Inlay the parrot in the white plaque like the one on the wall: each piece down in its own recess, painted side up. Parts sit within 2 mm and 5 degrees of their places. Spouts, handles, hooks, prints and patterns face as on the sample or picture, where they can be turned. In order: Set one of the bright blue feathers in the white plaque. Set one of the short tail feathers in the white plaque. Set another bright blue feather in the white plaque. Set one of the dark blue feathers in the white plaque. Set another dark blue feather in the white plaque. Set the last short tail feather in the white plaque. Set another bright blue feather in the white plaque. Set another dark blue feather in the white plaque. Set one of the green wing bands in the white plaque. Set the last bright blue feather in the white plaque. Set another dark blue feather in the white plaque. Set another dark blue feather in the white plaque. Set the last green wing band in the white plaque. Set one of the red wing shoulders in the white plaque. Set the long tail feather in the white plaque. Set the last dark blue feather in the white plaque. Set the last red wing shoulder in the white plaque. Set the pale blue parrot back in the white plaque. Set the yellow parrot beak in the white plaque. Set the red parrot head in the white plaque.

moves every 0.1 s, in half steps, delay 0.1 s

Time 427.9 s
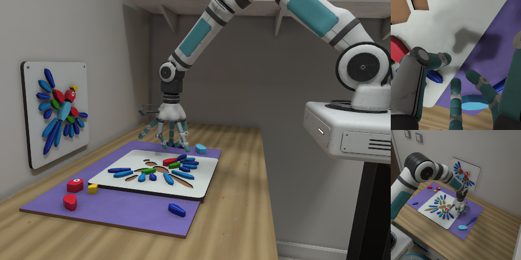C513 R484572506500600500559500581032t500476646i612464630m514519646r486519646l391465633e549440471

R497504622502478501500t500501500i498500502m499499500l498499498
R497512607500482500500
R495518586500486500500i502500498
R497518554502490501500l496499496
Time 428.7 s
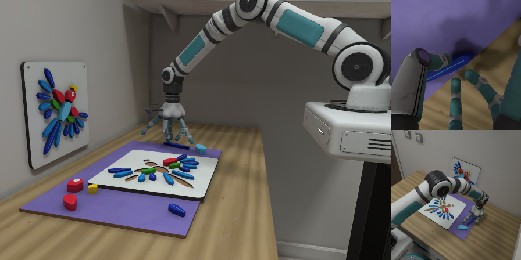C513 R482577540500600500541500591031t500477646i612464629m513519646r486519646l391465633e548456488

Ri500500501
Rl496499496
hold
R502498496i499500500
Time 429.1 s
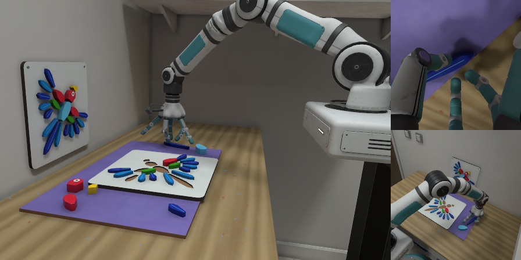C513 R482577540500600500542500591031t500477646i613464629m513519646r486519646l392465633e548456488

hold
R501498498
Rl494498494
Ri502499498
Ri502499498l496499496
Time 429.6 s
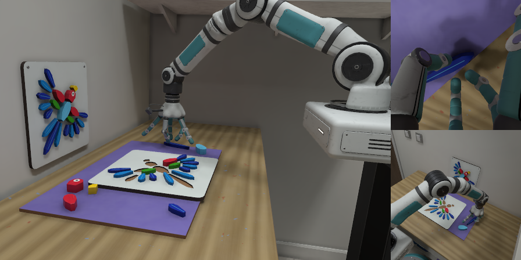C513 R482577539500600500542500591031t500477646i609465633m513519646r486519646l391465633e548455487

R501500498l496499496
R501504498i504499496
R501508498
R502510501
R502510501
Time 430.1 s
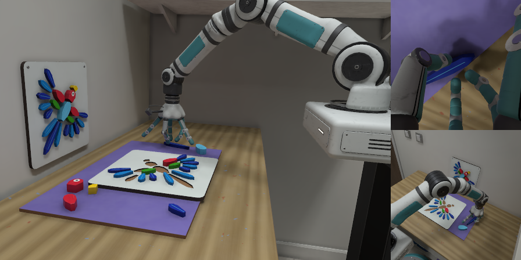C513 R482578539500600500542500591031t500477646i609465633m513519646r486519646l390465632e547456488

R503508499
R501506498
hold
hold
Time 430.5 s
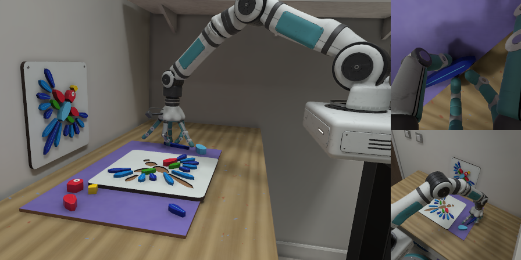C513 R482581539500600500542500591031t500477646i609465633m513519646r486519646l390465632e547458488

Rt500501500m500499500r501499500l497499497
Rt500505500m498496500r503496500
hold
Rt500505500m498496500r503496500
Rt500505500m497496500r503496500
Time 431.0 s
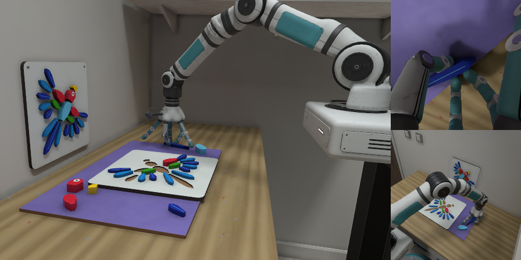C513 R482581539500600500542500591023t500481647i609465633m512516646r488516647l390465632e547458488

Rt500500499m497496500r500499500
Rt500502499m499499499r501498499l498499498
Rt500503498i502499498r501498498l499499499
Rt500505499i501499499m500499499l500499500
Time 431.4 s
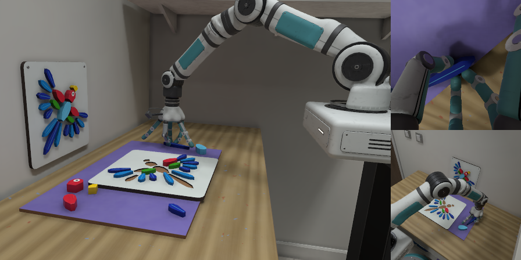C513 R482581539500600500542500591021t500481647i609465633m510515647r489515647l390465632e547458488

Rt500504499i501500499r501498499l501500500
hold
hold
R503490493500494500500i502499498m499497499r501497499l503501502
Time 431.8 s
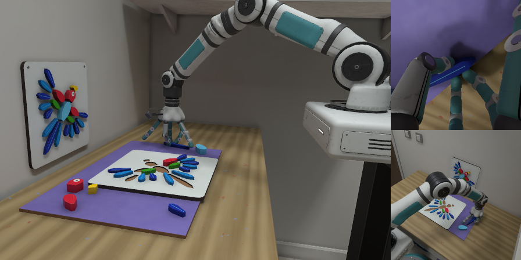C513 R482581539500600500542500591021t500483647i607466635m511515647r489515647l392464633e547458488

R506480483500486500500
R509468458500468500500
R515462430500446500500
R520464404500426500500
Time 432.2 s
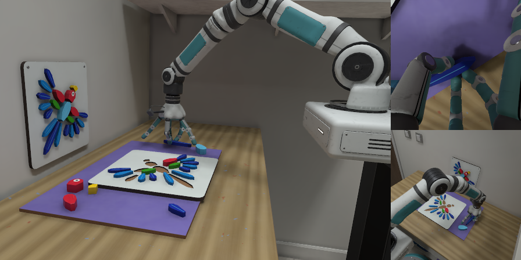C513 R483576533500600500524500597020t500482647i606465635m510515647r489515647l394465634e548453485

R523472387500412500500
R523482378500406500500
R524492377498404499500
R525498379498404499500
